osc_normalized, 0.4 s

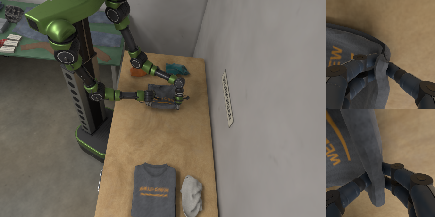R 417 138 882, -5 9 -99, 23 -97 -10, 4, tips 0 -16 146, 12 4 146, -12 5 148. L 605 234 882, -5 9 -99, 57 -81 -10, 3, tips 0 13 144, 12 -9 146, -12 -7 146. Base. Camera 935 -848 2432, -21 53 -82, 86 50 10

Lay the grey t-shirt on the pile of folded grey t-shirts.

[-0.040, 0.053, 0.228, -0.028, -0.020, -0.030, 1.00, 0.000, 0.000, 0.000, 0.000, 0.000, 0.000, 0.000, 0.000, 0.000, -0.039, 0.059, 0.228, -0.027, -0.019, 0.012, 1.00, 0.000, 0.000, 0.000, 0.000, 0.000, 0.000, 0.000, 0.000, 0.000, 0.000, 0.000, 0.000]
